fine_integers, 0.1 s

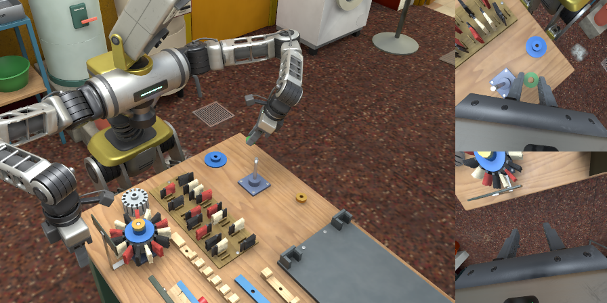R 439 -421 218, 0 0 -100, 100 -6 0, 50. L 341 201 133, -38 -25 -89, -57 82 1, 29. Base. Camera 1052 -566 1010, -54 51 -67, 67 74 2
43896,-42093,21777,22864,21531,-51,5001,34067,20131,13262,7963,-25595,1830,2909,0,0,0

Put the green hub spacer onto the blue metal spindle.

43890,-42097,21779,22868,21534,-47,5001,38714,17369,14891,10359,-24903,2462,1967,0,0,0
